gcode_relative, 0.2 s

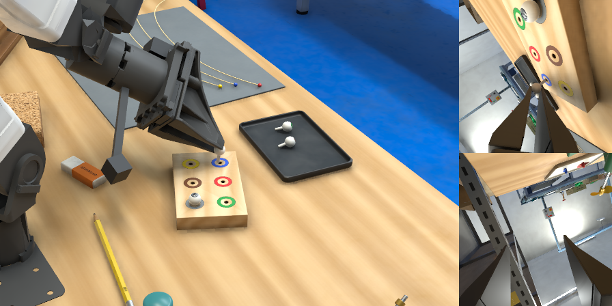R 271 -320 120, 94 27 -22, -24 96 15, 75. L 329 305 44, 79 -34 -52, -14 71 -69, 12. Camera -80 -358 548, 46 70 -55, 84 -54 2

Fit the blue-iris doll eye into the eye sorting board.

T2 G91 G1 X0.5 Y-0.2 Z-1.9 A-0.9 B0.7 C0.4 S2.2
